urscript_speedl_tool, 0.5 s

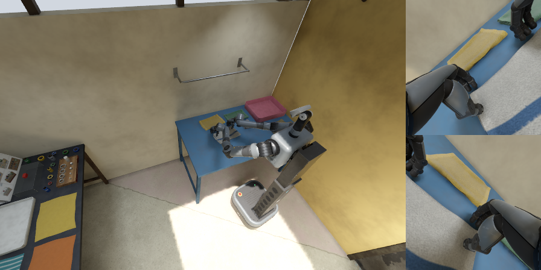R 374 1436 1388, 5 100 -6, -58 8 81, 41, tips 17 18 124, 26 75 124, 6 75 124, -15 75 121. L 200 1434 1273, 3 100 -7, 40 -7 -91, 42, tips 17 -17 124, 26 -76 125, 6 -76 124, -15 -74 121. Base. Camera 1469, 3 75 66, 100 -5 0

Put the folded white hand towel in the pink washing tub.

speedl(in_tool([-0.001, 0.010, -0.002, -0.10, 0.00, 0.00]), a=5) # right
rq_move(148) # right
set_thumb([0.000, 0.000, 0.000]) # right
set_index([0.000, 0.000, 0.000]) # right
set_middle([0.000, 0.000, 0.000]) # right
set_ring([0.000, 0.000, 0.000]) # right
speedl(in_tool([-0.001, -0.012, -0.002, 0.09, 0.01, 0.00]), a=5) # left
rq_move(147) # left
set_thumb([0.000, 0.000, 0.000]) # left
set_index([0.000, 0.000, 0.000]) # left
set_middle([0.000, 0.000, 0.000]) # left
set_ring([0.000, -0.002, 0.000]) # left
set_base([0.000, 0.000, 0.000])
